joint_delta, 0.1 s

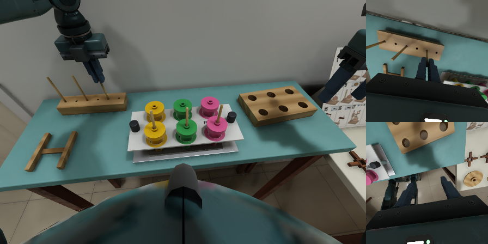R joints 111 73 -88 115 106 -108 38, 367 -333 197, 0 0 -100, 12 -99 0, 68. L joints 107 43 -105 82 103 -88 43, 531 262 123, 0 0 -100, 10 -100 0, 7. Torso joints 354. Base. Head 0 50. Camera 106 0 417, 64 0 -77, 0 -100 0

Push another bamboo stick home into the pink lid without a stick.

L500500500500500500500494 B500500500
